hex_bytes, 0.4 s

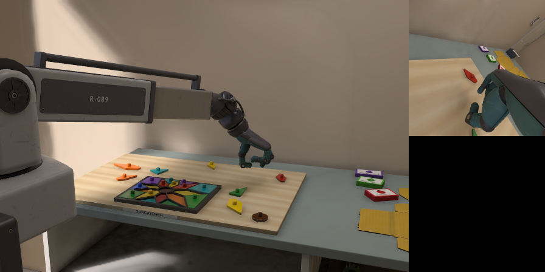R 155 429 1302, -1 100 -1, 99 1 14, 9, tips 18 28 104, 18 67 105, 6 36 85, -8 31 78, -18 32 70. Base. Camera 489, 0 24 97, 100 0 0

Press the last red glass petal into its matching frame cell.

8E7BA085D80D80081DE7780080080080080080080080180F800800800800800800800800800
